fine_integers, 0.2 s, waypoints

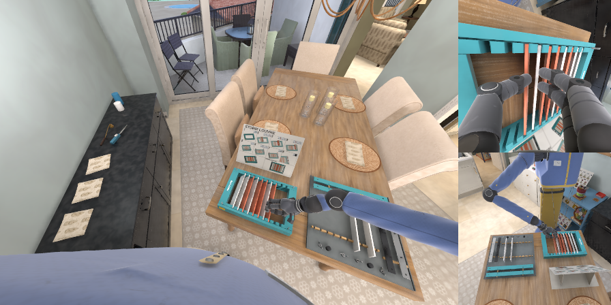R 528 -84 79, 0 58 -81, 1 81 58, 11, tips 0 -17 175, 15 17 178, -15 17 178. Base. Camera 129 20 975, 61 23 -76, 35 -94 -1
52832,-8417,7855,155,29914,9576,1149,0,-1705,17539,1517,1688,17765,-1517,1699,17790,0,0,0

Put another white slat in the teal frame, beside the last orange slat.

52935,-12567,11233,138,29864,9650,1294,0,-1814,17598,1517,1730,17763,-1517,1619,17732,-1,31,7
